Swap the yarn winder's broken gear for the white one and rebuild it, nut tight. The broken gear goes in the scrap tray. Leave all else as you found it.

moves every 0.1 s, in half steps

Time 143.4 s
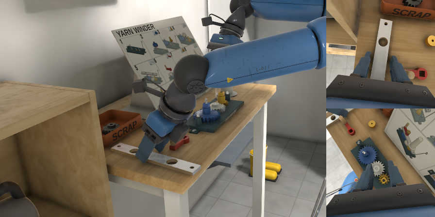C520 R530565485454584472447499585044e637517489 L486589416455583533559500581049e589518395

R498482583499510501500 L500504500500500500460
R509494592499510501500 L500500500500500500460
R522500596499510501500 L500498500500500500466
R536500591500512500500
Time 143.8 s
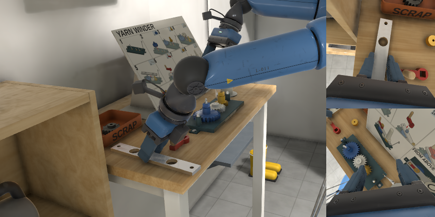C520 R533564506451583475454500589074e636517492 L486589416455583533559500581033e589518395

R547500582501512501500
R552502573501510501500
R549502561500508500500
R536502543500506500500
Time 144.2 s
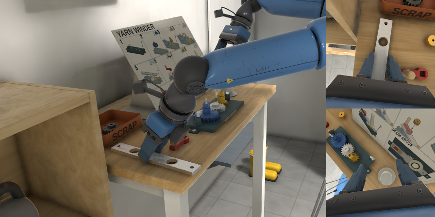C520 R543564521448583478461500592074e641517492 L486589416455583533559500581033e589518395

R521500524 L500500500
R510500510
R503500503
hold
hold
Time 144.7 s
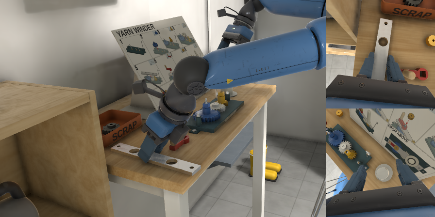C520 R545564523448583479461499592074e642518491 L486589416455583533559500581033e589518395

L500486500
L501470501
L506448506500504500500
L510432513500508500500
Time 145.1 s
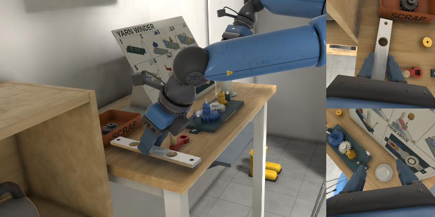C520 R545564523448583479461499592074e642518491 L486583417456583533560500580033e591518395

L518438524500516500500
L527456536500524500500
L532472547501530501500
L536484554500534500500
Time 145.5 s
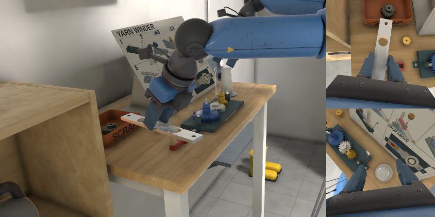C520 R545564523448583479461499592074e642518491 L492573424461583540573501569033e594518395

L541488556501536499500
L539488554501536499500
L541488553500536500500
L541488553500536500500
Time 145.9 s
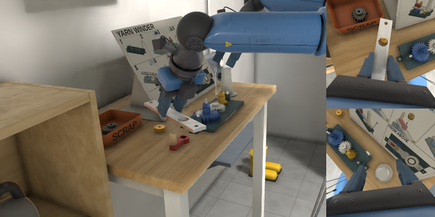C520 R545564523448583479461499592074e642518491 L500570436474584549589500546033e594518395

L541488553501536499500
L539488551503536500500
L539488551503536500500
L541488553500536500500
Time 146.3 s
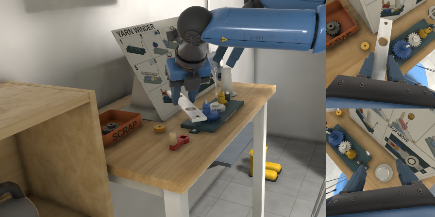C520 R545564523448583479461499592074e642518491 L509568448489583555598500520033e593518395

L541488553500536500500
L541488550501536499500
L541488550501536499500
L541488550500536500500
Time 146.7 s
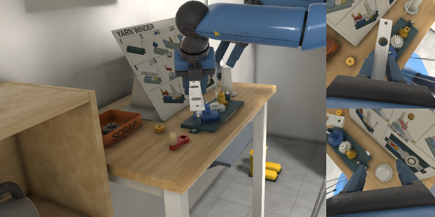C520 R545564523448583479461499592074e642518491 L518566460504583556600500493033e589518397

L541488550500536500500
L541488550501536499500
L539488548501534499500
L539490546500534500500
